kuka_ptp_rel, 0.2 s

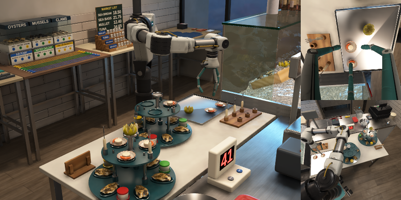R joints 89 54 -95 104 -92 85 107, 476 -210 134, -1 -1 -100, -54 84 0, 79, tips 0 -46 199, 40 23 199, -40 23 200. Torso joints 480. Base. Camera 763 -2118 820, -30 88 -36, 95 31 -2

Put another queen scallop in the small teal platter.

PTP_REL {A1 -3.69, A2 -1.67, A3 -1.10, A4 -1.96, A5 -3.07, A6 -3.40, A7 -0.97}
GRIP(79.5)
